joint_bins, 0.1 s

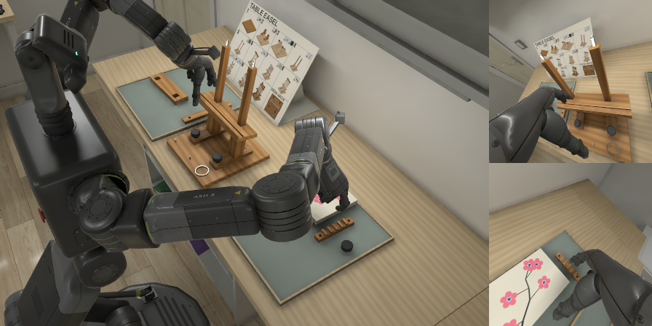R joints 111 40 -118 90 86 -77 125, 547 -246 1003, 4 36 -93, 30 -89 -34, 96, tips 15 -10 124, 23 103 125, 6 104 126, -10 40 66, -21 39 59. L joints 132 37 -111 122 -90 89 -62, 407 149 1133, -2 -11 -99, -79 -60 8, 96, tips 15 11 124, 24 -104 125, 6 -104 125, -10 -40 66, -22 -39 60. Torso joints 328. Base. Camera -51 -811 1887, 37 61 -70, 85 -53 0

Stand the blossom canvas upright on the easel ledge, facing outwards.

123 130 133 121 134 134 130 255 128 128 128 128 128 128 128 128 128 128 128 128 128 128 128 125 116 133 114 135 129 138 255 128 128 128 128 128 128 128 128 128 128 128 128 128 128 128 128 128 128 128
